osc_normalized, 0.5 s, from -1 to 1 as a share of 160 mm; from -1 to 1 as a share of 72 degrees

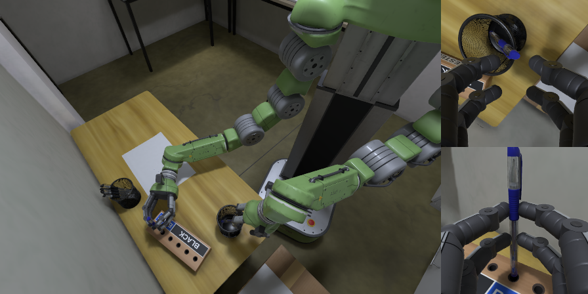R 647 -405 124, 91 41 0, 41 -91 2, 4, tips 19 -10 146, 18 10 147, -18 9 146, -18 -11 147. L 510 -153 151, 5 -27 -96, -18 95 -28, 27, tips 19 21 147, 18 -22 147, -18 -21 147, -18 22 147. Base. Camera 694 -109 805, -48 -32 -82, -50 87 -4

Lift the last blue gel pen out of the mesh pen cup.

[-0.001, 0.001, -0.073, 0.000, 0.000, 0.000, 1.00, 0.000, 0.000, 0.000, 0.000, 0.000, 0.000, 0.000, 0.000, 0.000, 0.000, 0.000, 0.000, 0.015, -0.086, -0.166, 0.000, 0.000, 0.000, 0.84, 0.000, -0.054, 0.003, 0.000, 0.064, -0.001, 0.000, 0.056, 0.000, 0.000, -0.062, 0.000, 0.000, 0.000, 0.000]
